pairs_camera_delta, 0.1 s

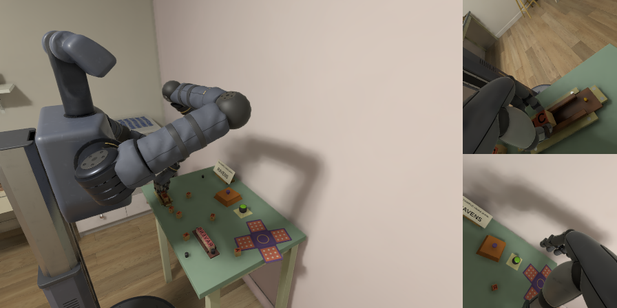R -121 -67 987, -2 90 44, 84 -22 49, 96, tips 15 -12 123, 21 106 124, 4 106 125, -13 107 122, -28 104 102. L -360 198 1294, -1 90 44, 85 -22 48, 8, tips 16 -30 124, 16 -62 125, 7 -45 62, -10 -42 56, -22 -42 51. Base. Camera 795, 2 -90 -44

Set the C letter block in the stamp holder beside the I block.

R: position x=+0 y=+0 z=+0 | L: position x=+1 y=+6 z=+0 grip=-8 thumb thumb_x=+1 thumb_y=-13 thumb_z=-4 index index_x=+2 index_y=+13 index_z=-4 middle middle_x=+0 middle_y=+0 middle_z=+0 ring ring_x=-1 ring_y=+0 ring_z=+0 little little_x=+1 little_y=+0 little_z=+0 | base forward=+0 left=+0 turn_left=+0.0
